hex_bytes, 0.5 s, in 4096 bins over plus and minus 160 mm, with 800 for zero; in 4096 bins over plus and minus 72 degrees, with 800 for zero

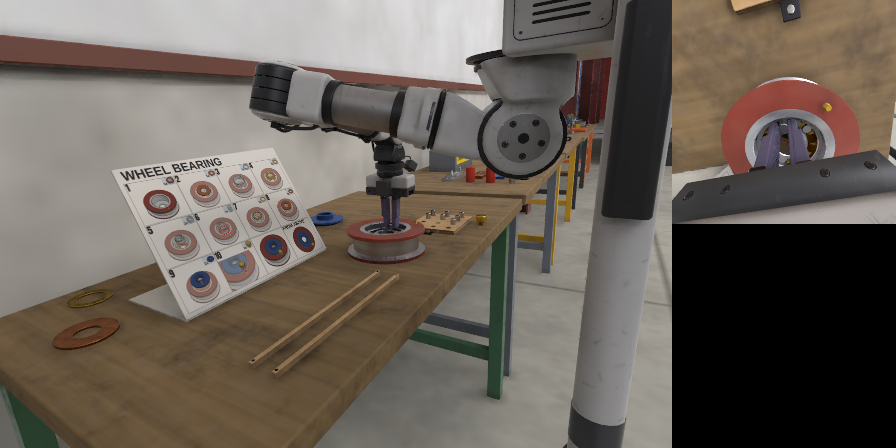R 121 259 961, 0 100 2, 83 1 -56, 13. Base. Camera 324, -2 25 97, 100 7 0

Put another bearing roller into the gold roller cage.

7FD801837800800800BF3800800800
